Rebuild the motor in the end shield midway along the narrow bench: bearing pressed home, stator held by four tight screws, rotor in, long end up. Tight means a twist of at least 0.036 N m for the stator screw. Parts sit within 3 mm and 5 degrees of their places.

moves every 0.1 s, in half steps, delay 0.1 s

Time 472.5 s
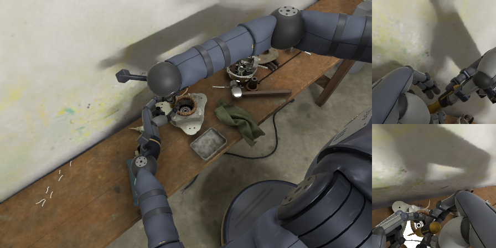C558 R483653369497600503517498599014t512529624i524557625m506560625r490543556l478542551e553603377 L482663369571506571571503429029t515476624i524431626m506431625r490459566l478461559e495656244

Rt507510498m500494498
Ri499497499
R499502498t506511497m500493497
Ri499496498
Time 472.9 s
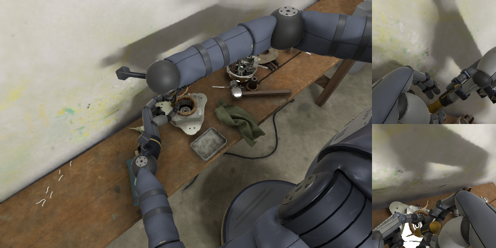C558 R484653369498600502517498599014t514530624i524558625m506560625r490543556l478542551e553603377 L482663369571506571571503429029t515476624i524431626m506431625r490459566l478461559e495656244

Lt500497500i500504500m500504500
Rt506511497m499493497 Lt500495500i500505500m500505500
Lt500495500i500506500m500505500
Lt500495500i500506500m500505500
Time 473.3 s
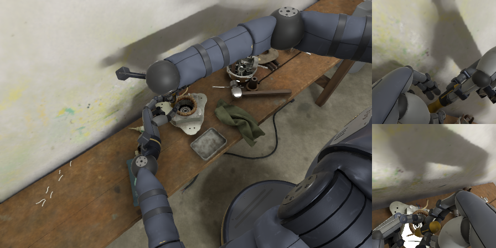C558 R484653369498600502517498599014t514530624i524558625m506559625r490543556l478542551e553603377 L482663369571506571571503429022t515472624i524435626m506435625r490459566l478461559e495656244

Lt500501500i500506500m500505500
Lt500501500i500506500m500505500
Li500506500m500505500
Lt500497499i500502499m500501499
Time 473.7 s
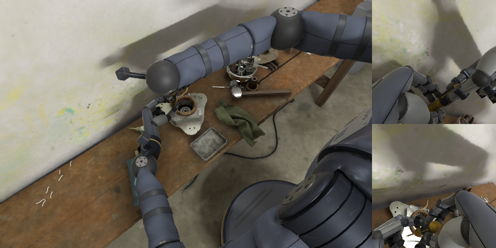C558 R484653369498600502517498599013t514530624i524558625m506559625r490543556l478542551e553603377 L482663369571506571571503429017t515473625i524441626m506440626r490459566l478461559e495656244

Lt501492498i499503498m500502498r500500499
Lt501488497i499504498m500504497r500500497l501500497
Lt501487497i499506498m500505498
Lt501489497r500500497
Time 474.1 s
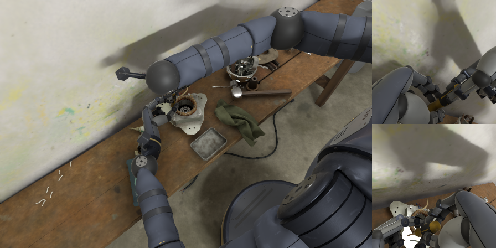C558 R484653369498600502517498599013t515530624i524558625m506559625r490543556l478542551e553603377 L483663369571506571571503429014t515471624i524442625m506441625r490459564l479461558e495656244

Lm499506498r500500497l501500498
Ll500500498
Li498506498r500500497l500500498
Rt505509498i499496499m500494498 Lr500500497l500500498
Rt502503499i499499499m500498499
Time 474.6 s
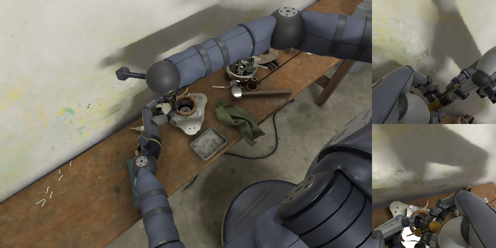C558 R484653369498600502517498599014t515530624i524558625m506559625r490543556l478542551e553603377 L483663369571506571571503429014t515470624i524442625m506441625r491460559l479461554e495656244

Rt500499500i500501500m500501500 Lm500505498r500499498l500499498
Rt500498500i500502500m500502500
Rt500497500i500503500m500503500
Rt500496500i500504500m500504500 Lr499499499l500499499
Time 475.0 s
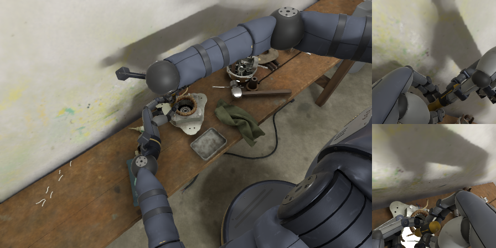C558 R484653369498600502517498599018t514527624i524560625m506561625r490543556l478542551e553603377 L482663369571506571571503429014t515471624i523442625m506441625r491459557l479460552e495656244

Rt501493500i500510500m500509500r500500503l500499503
Rt501496500r500500504
Rt501499500r500499504l501498506 Lr500499499l500499499
Rm500502500r500496505
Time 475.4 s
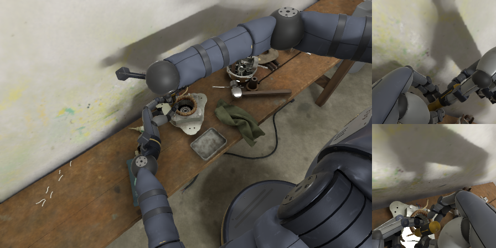C558 R484653369498600502517498599032t515522624i524569625m506570625r490543560l478540555e553603377 L482663369571506571571503429014t515471624i523442625m506441625r490458557l478459551e495656244

Rr500497504l500500503
R500498500r500498503l500500502
R500496500500496500500r500500502l500500502
R502498499500460500500
